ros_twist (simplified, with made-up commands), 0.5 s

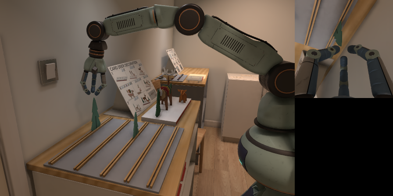R 692 61 191, 19 0 -98, 98 -1 19, 21, tips 0 -19 147, 16 9 147, -16 9 146. Base. Camera 205 824 422, 29 -91 -29, -95 -30 0

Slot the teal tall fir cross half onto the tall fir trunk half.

twist: {linear: {x: -0.005, y: 0.001, z: -0.069}, angular: {x: 0.00, y: -0.02, z: -0.02}}
gripper: {position: 0.011}
thumb: {thumb_x: 0.000, thumb_y: 0.010, thumb_z: 0.000}
index: {index_x: -0.009, index_y: -0.004, index_z: 0.000}
middle: {middle_x: 0.007, middle_y: -0.005, middle_z: -0.001}
cmd_vel: {linear: {x: 0.000, y: 0.000}, angular: {z: 0.000}}
